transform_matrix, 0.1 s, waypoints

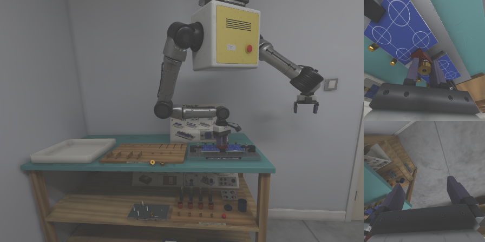R -119 -560 1037, 1 0 -100, -76 -65 -1, 94. L 24 2 900, 0 0 -100, -13 99 0, 27. Base. Camera -714 638 1228, 87 -45 -20, -47 -88 -4
right matrix: 0.648 -0.761 0.006 -0.119 -0.761 -0.648 0.003 -0.560 0.001 -0.006 -1.000 1.037; gripper: 0.094
left matrix: -0.991 -0.130 0.000 0.024 -0.130 0.991 0.001 0.002 0.000 0.001 -1.000 0.900; gripper: 0.027
base: 0.000 0.000 0.000

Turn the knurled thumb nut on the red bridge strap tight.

right matrix: 0.647 -0.763 0.005 -0.119 -0.763 -0.647 0.005 -0.560 0.000 -0.007 -1.000 1.037
left matrix: -0.823 0.569 0.001 0.024 0.569 0.823 0.001 0.001 0.000 0.001 -1.000 0.900; gripper: 0.000
base: 0.000 0.000 -0.001
